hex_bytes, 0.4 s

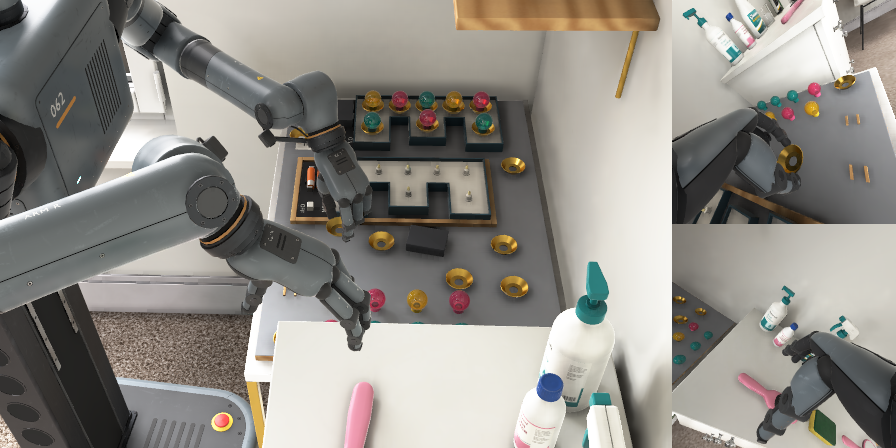R -54 687 539, -1 100 -1, 99 1 -15, 96, tips 17 -13 122, 29 106 123, 6 107 125, -18 107 121. L -17 986 958, 2 100 -3, -55 4 83, 26, tips 17 -16 124, 26 -73 125, 6 -44 73, -13 -40 65. Camera 1850, -2 72 70, 100 3 0

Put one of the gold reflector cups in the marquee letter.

80180080080080080000080080080080080080080080080080080080050BAB77E07BE7F85F3BE1800800800800800800800800800800800800
